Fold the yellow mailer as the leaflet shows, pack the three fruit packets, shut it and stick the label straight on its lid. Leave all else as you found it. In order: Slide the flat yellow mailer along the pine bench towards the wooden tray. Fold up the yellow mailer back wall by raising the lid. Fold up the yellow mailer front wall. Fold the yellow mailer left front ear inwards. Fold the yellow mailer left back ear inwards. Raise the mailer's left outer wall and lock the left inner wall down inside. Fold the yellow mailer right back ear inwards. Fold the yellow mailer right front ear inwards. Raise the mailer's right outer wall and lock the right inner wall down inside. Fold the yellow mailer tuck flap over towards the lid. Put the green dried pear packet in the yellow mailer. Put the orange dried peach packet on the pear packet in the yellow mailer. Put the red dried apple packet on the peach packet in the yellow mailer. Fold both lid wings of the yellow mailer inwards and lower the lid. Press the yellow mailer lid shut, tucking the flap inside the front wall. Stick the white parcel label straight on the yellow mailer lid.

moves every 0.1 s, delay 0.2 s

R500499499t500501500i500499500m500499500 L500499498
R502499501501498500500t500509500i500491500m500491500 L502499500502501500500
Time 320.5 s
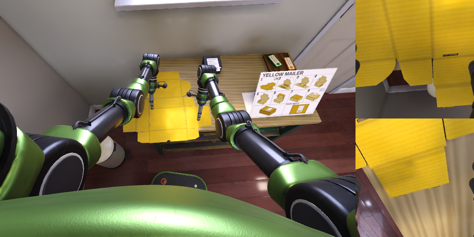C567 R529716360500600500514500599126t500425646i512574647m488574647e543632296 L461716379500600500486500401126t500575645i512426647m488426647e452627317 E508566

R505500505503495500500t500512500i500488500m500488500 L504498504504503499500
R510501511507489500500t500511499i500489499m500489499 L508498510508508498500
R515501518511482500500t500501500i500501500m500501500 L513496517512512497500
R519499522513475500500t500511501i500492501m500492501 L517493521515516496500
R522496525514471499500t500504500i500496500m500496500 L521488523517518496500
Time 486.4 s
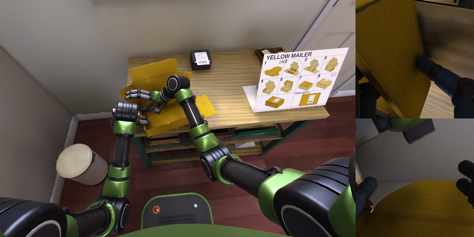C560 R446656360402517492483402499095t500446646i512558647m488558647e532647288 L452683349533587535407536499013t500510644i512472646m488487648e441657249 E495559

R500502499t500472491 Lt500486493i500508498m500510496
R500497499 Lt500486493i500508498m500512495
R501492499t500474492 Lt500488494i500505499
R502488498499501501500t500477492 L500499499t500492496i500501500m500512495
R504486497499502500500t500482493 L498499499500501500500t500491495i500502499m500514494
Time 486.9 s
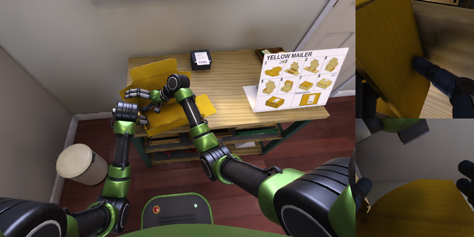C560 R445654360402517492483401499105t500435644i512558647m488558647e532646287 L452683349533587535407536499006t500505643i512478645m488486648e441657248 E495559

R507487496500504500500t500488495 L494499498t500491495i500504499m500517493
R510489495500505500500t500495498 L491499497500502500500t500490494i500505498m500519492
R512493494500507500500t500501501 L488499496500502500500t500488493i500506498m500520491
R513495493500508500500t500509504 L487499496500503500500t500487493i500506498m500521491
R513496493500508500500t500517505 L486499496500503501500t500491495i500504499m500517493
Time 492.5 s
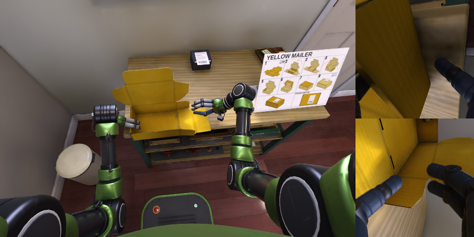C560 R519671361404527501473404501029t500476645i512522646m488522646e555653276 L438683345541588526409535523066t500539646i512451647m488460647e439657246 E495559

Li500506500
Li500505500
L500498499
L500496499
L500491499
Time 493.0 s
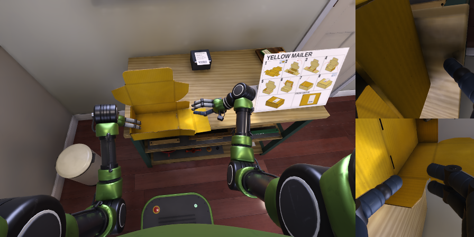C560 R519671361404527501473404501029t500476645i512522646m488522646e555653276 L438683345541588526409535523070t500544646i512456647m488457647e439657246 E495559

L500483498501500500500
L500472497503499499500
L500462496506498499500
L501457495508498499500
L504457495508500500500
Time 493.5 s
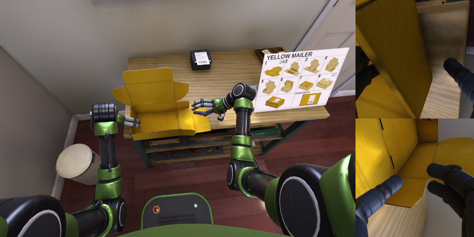C560 R519671361404527501473404501029t500476645i512522646m488522646e555653276 L438677345541587527409535523070t500544646i512456647m488457647e439657247 E495559

L509464498506506503500
L516474502503513507500
L522484507501519511500
L526491510499524514500
R499500501 L529496511497526516500
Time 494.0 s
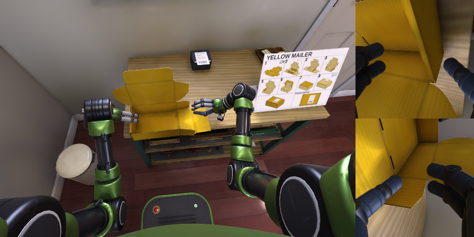C560 R519671361404527501473404501029t500476645i512522646m488522646e555653276 L442662345539587531410528534070t500544646i512456647m488457647e440657250 E495559

R499502504 L530498511496528517500
R499505514 L530499511496528517500
R499508528500499500500 L530499511497528517500
R498509544 L528502510497526516500
R495508556 L525507509498522514500
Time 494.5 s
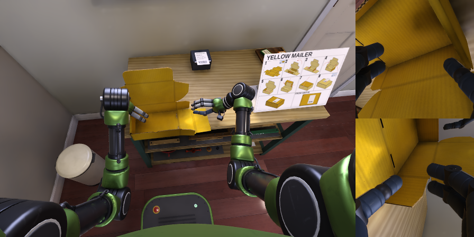C560 R519672363404527501473404501029t500476645i512522646m488522646e555651280 L453661349528595515423513562070t500544646i512456647m488457647e443655259 E495559

R490506559 L519517506498517511500
R483503555 L511528503
R478501545 L505536501499506503500
R477500533 L501541499
R481499521 L500540499500501500500
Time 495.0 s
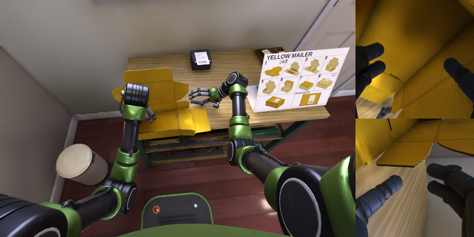C560 R514676386403526499474403501029t500476645i512522646m488522646e555640301 L461669351514599506440504580070t500544646i512456647m488457647e445655260 E495559

R488499511 L500535499
L500528499
L500523499
L500519499
L500517499
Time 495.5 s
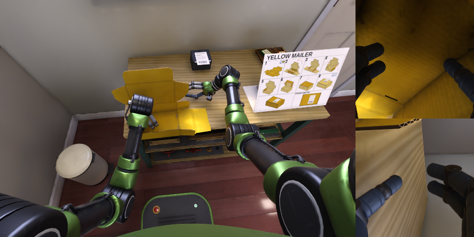C560 R510676392404527500473404501029t500476645i512522646m488522646e554636306 L461682352514599506441504581070t500544646i512456647m488457647e444656255 E495559

L499514498
L500511499
L500511498
Li500501500
hold
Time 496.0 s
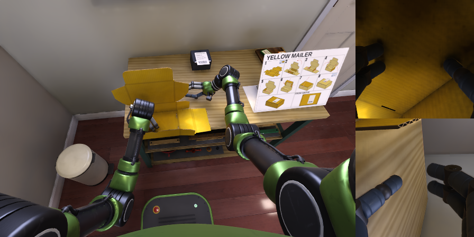C560 R509676392404527500473404501029t500476645i512522646m488522646e553636307 L461686352514599507441503581070t500544645i512456646m488457647e444656254 E495559

Lt500501501
hold
Li500502501
Lt500502501
hold
Li500503501
R499500501
Li500503502
Lt500503501
Li500503502
hold
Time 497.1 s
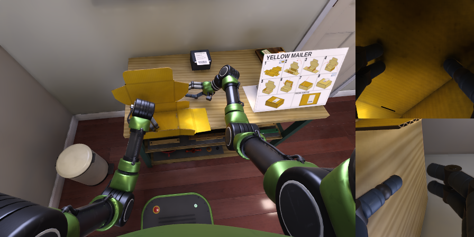C560 R509676393404527500473404501029t500476645i512522646m488522646e553635308 L461686353513599507441502581070t500544645i512456646m488457647e444656254 E495559

Li500503501
R499499499
R497500496
R495500490
R492500481
R491500473 Lt500503501
R493499467 Li500504501
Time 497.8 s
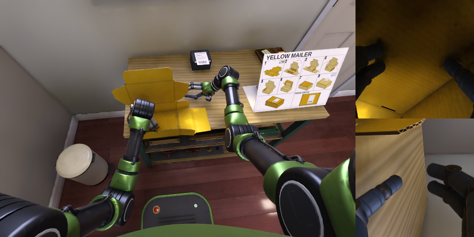C560 R508676390404527500473404501029t500476645i512522646m488522646e553638305 L461686353514599507441502581070t500544645i512457647m488457647e444656255 E495559

R496499464500501500500
R498498462500502500500
R498498461500503500500
R493498461500505501500
R487498463500506501500 Lt500503501
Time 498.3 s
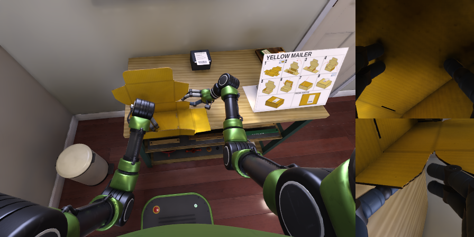C560 R506675377404527502473404501029t500476645i512522646m488522646e552647290 L461686353513599507441502581070t500544646i512457647m488457647e444656255 E495559

R478498467500507501500
R470498473501508500500
R463498482503506499500m500504501
R461500491507504499500
R461501501512500499500 Lt500502500
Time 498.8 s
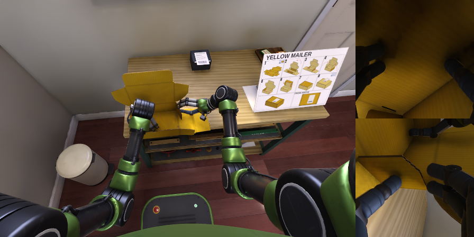C560 R498675365405527512473404503030t500476645i512522646m488522646e549654273 L461686353513599507441502581070t500545646i512458647m488457647e444656255 E495559

R464502508517497498500
R470502512518496498500 Li500502501
R477502512516496498500
R486501509
R494501504
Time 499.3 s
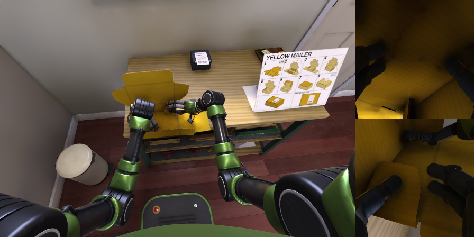C560 R485675367405527515471406483030t500476645i512522646m488523647e546655271 L461686353514599507441502581070t500545645i512458647m488457647e444656255 E495559

R503500499498501500500 Li500501501
R510499494492502501500t500500501 Lt500500501
R521498490486504502500
R532498489482504503500 Li500500501
R543499492483502502500
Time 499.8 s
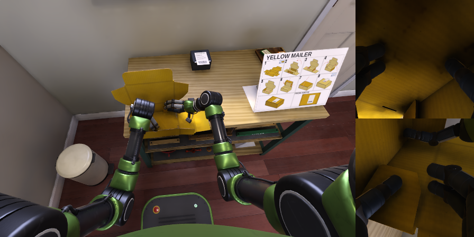C560 R486675366405527515471405486030t500476646i512522646m488523647e546655271 L461686353514599507441502580070t500545646i512458647m488457647e444656255 E495559

R549500497486499502500
R545500501491496501500 Lt500499500i500500501
R536500504495495501500t500500499
R521499503
R510500502 Li500499501
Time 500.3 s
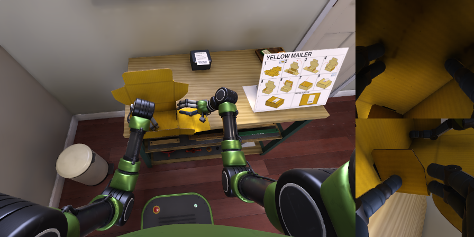C560 R503675365404526510474404503030t500476646i512522646m488523647e550654274 L461686353514599507441502580070t500545645i512458646m488457647e444656255 E495559

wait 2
Lt500499501
hold
R502500496
R507500490500501501500
R517500478500502503500
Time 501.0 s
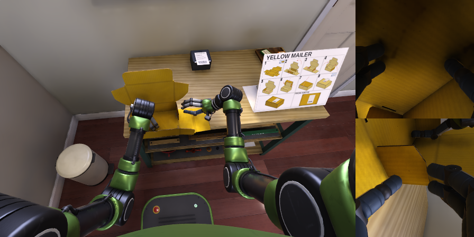C560 R506675365404526508474404503030t500476645i512522646m488523647e551653276 L461686353514599507441502580070t500545645i512457646m488457647e444656255 E495559

R527500465501503506500 Lt500499501
R533501452501504507500
R534501442501504507500
R528501436501502506500 Li500499501
R519502433500501504500
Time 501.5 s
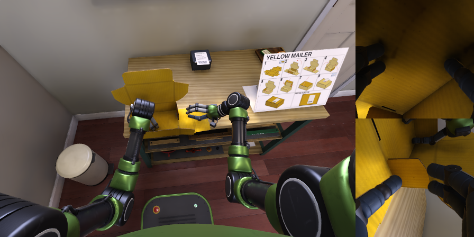C560 R515675354403521511479402503030t500476645i512522646m488523647e552657261 L461686353513599507441502580070t500544646i512457646m488457647e444656255 E495559

R506502436
R494502443
R483501459 Lt500498500
R477501478
R476501498
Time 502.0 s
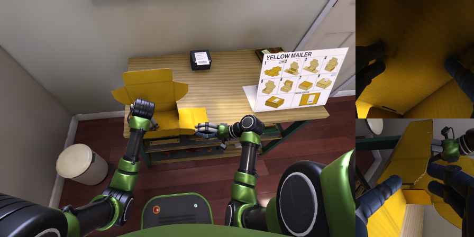C560 R520675329402517513484401503030t500476645i512522646m488523647e547657238 L461686353513599507441502580070t500545646i512457646m488457647e444656255 E495559

R480501516 Li500498502
R485500529
R490499536
R490498538 Lt500497501
R488497538 Li500498501
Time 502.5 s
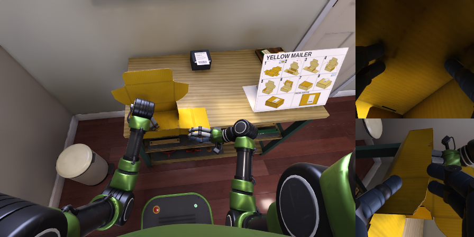C560 R512676331402517513484401503030t500476645i512522646m488523647e549658241 L461686353514599507441503580070t500545645i512457647m488457647e444656255 E495559

R482497535
R475497530 L500511497i500498501
R469498523500498500500
R465499515499496500500
R464500506497491500500
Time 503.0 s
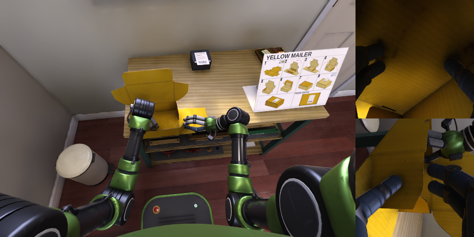C560 R505675344402516513484401503030t500476645i512522646m488523647e550658254 L461686353514599507441502580070t500544646i512457647m488457647e444656255 E495559

R464500498494486500500
R467501491491481499500t500500501
R471501486488479499500
R478501485487481499500
R484501487488485499500 Lt500498500
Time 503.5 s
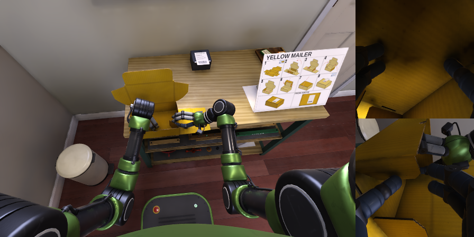C560 R492675345402517495483402507030t500476646i512522646m488523647e549656265 L461686353514599507441502580070t500544646i512457647m488457647e444656255 E495559

R490500490492490499500 Li500498501
R495500494495494499500
hold
Rt500500499 Li500499501
Lt500499501
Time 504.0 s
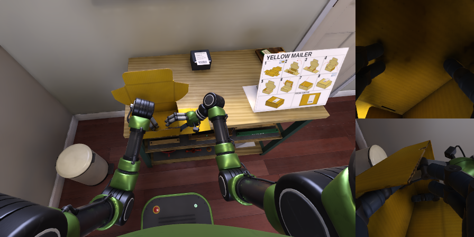C560 R487675340404516476479404517030t500476646i512522646m488523647e547655271 L461686353514599507441503581070t500543645i512456647m488457647e444656255 E495559

hold
R500499501501500500500t500496500i500505500m500504500
R501494503503503500500t500486500i500513500m500513500
R503488507505506500500t500474499i500520500m500520500
R509484511509512501500t500473498i500518500m500518500 Li500500501
R515483514512517502500t500478498 Lt500500501
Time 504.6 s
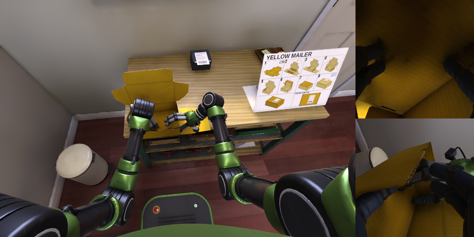C560 R487674341404517477479403516045t500468645i512530647m488530647e547655271 L461686353514599507441502581070t500543646i512456647m488457647e444656255 E495559

R524487514513521502500t500487498
R532492512512522501500t500494499
R543497507509520501500t500499500
R552500501506517502500t500506502 Lt500499500
R559501491504516505500t500510502 Lt500499500
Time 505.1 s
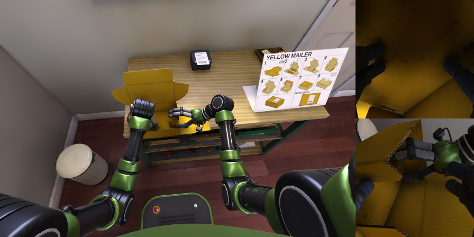C560 R495669347402517504483402505086t500442643i512545646m488545647e550657260 L461686353514599507441502581070t500544646i512457647m488457647e444656255 E495559

R562502482504516507500t500510502 Lt500499500
R560504475504517509500 Lt500499500
R555507471504516509500 Lt500500501
R544513470503513507500
R532519472502509505500
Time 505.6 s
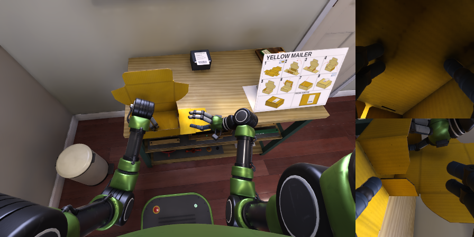C560 R519670342404508527492400502075t500452646i512545646m488545647e549658243 L461686353514599507441502581070t500544645i512457647m488457647e444656255 E495559

R519525478
R511528485 Lt500499500
R504529495 Li500499500
R501525504
R498518514
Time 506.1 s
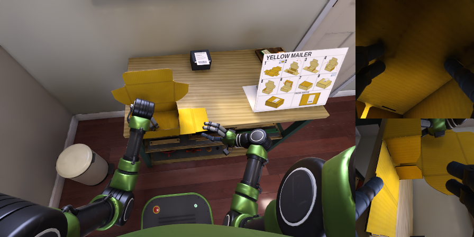C560 R530679333407502537498400500075t500453646i512545646m488545647e544657235 L461686353514599507441502581070t500544645i512457646m488457647e444656255 E495559

R496511520
R496505520 Li500500501
R497502516
R498500511
Li500500502
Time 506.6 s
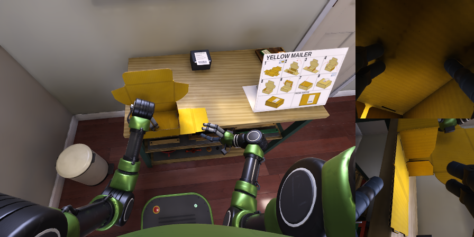C560 R529684339407502537498400500075t500453646i512545646m488545647e547658240 L461686353513599507441502581070t500544645i512457646m488457647e444656255 E495559

hold
Lt500499501
hold
hold
R500498501
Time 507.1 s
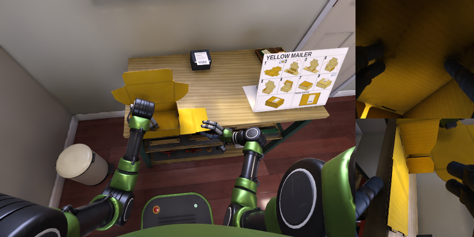C560 R529684341407502537498400500075t500453646i512545646m488545647e547658241 L461686353514599507441502581070t500544645i512457646m488457647e444656255 E495559

R500496503
R501490506
R502485508500499501500 Lt500499501
R502478511500499502500
R502473514499498502500
R500468518499497503500
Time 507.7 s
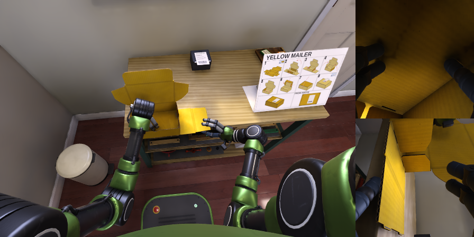C560 R530680343407501536498400500075t500453646i512545646m488545647e548658243 L461686353514599507441502581070t500544646i512457647m488457647e444656255 E495559

R497465523500497503500t500502500
R492466525500497503500
R488466526500497503500t500503500
R483467524500497503500
R479468521500497504500t500503500
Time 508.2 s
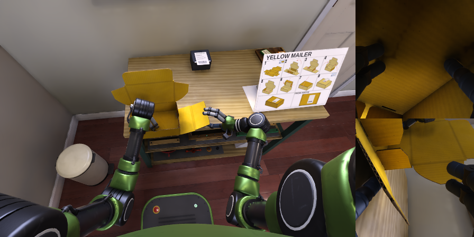C560 R528666351406498533502400501076t500452646i512545646m488545647e552658252 L461686353513599507441502581070t500544646i512457647m488457647e444656255 E495559

R474469515500497504500
R470471510500497504500 Li500499501
R466474504500497504500t500502500 Lt500499500
R462478499500498504500
R461484496500499505500
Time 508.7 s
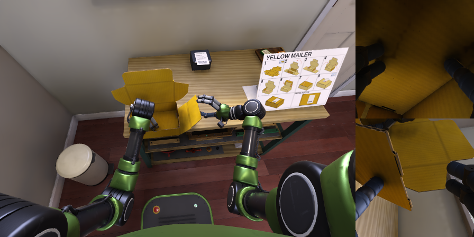C560 R518654357404494529507400501074t500454645i512545646m488545647e553657259 L461686353513599507441502581070t500544646i512457647m488457647e444656255 E495559

R461489495500499504500
R467494496499500504500
R475497497
R485499498500500502500
Rt500500499
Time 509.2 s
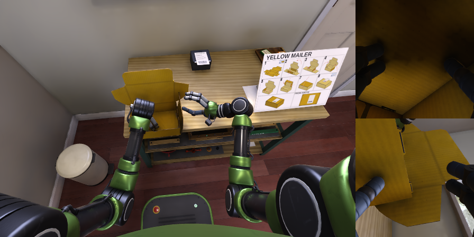C560 R504650356405489528512401502073t500455645i512545646m488545647e551657257 L461686353514599507441502581070t500544645i512457647m488457647e444656255 E495559

Rt500499500
R499500500
Li500500501
hold
R499502500
R499506500t500499500 Lt500499501
R499513500t500498500
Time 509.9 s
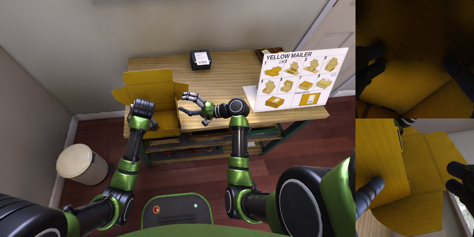C560 R503650356405488527513401501073t500454645i512545646m488545647e551657257 L461686353514599507441502581070t500544645i512457646m488457647e444656255 E495559

R499521500
R499527500
R499531500
R498531500500499497500
R496527500500499493500t500495501
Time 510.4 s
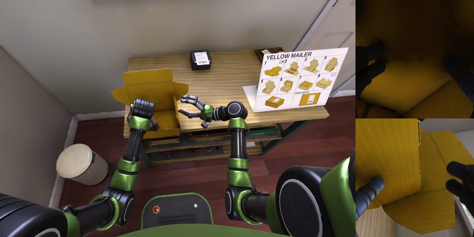C560 R503657356405488527513401501072t500456645i512545646m488545647e551657256 L461686353513599507441502581070t500544646i512457646m488457647e444656255 E495559

R493521500501497488500t500492501
R492516500501497483500t500484501
R490509500501496479500t500481500
R489507500501497476500t500475500
R488506499501498475500t500471500
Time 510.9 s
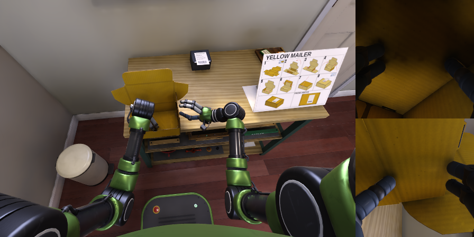C560 R501664356403502524498400499058t500470645i512545646m488545647e550657258 L460686353513599507441502581070t500545646i512458646m488457647e444656255 E495559

R487507499502499474500t500467499 Li500498501
R486508499502499474500t500463499
R485510498502500474500t500459498
R484513498501500474500t500455497 Lt500497500
R484516498501500474500t500452496
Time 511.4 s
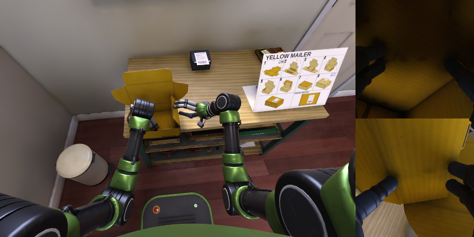C560 R498663356409534523464407495057t500471644i512546646m488545647e548657262 L460686354513599507441502581071t500545646i512458646m488457647e444656256 E495559

R483519499501500474500t500450495 Li500497502
R483523499501500475500 Lt500496500i500496502
R483528499500500475500i500499501 Lt500495500
R484532499500500476500 Li500495501
R485534499499500480500t500449495 Li500494501
